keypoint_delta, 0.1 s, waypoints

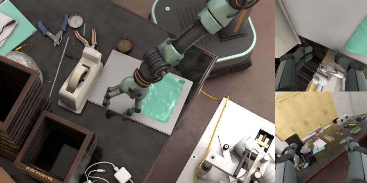R -245 1170 1164, -77 7 -64, -56 41 72, 126, tips 0 -75 146, 12 74 147, -12 74 147. L -72 1416 443, -54 76 -37, 84 42 -36, 49, tips 0 35 146, 12 -31 146, -12 -31 147. Camera 1453, 0 94 33, 100 0 0

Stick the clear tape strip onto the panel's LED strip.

R500500500 L498497502497500503505503499t500499500i500499500m500499500
